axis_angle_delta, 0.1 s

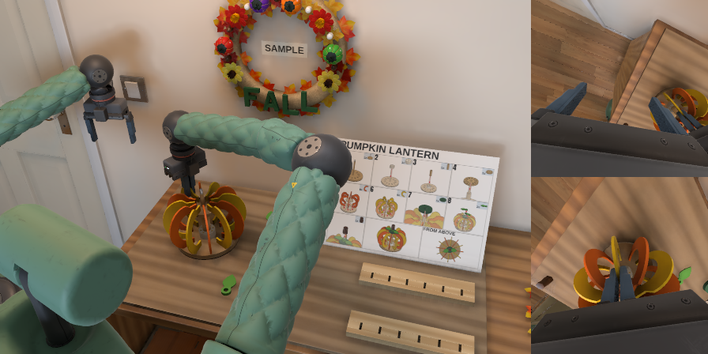R 667 321 150, 0 0 -100, 97 -24 0, 4. L 639 574 265, 0 0 -100, 42 -91 0, 110. Camera -173 -580 1022, 66 49 -57, 57 -82 -5

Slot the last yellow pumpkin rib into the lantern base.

right position: 0.0 0.0 0.0; gripper: 1.7
left position: 0.0 0.0 0.0
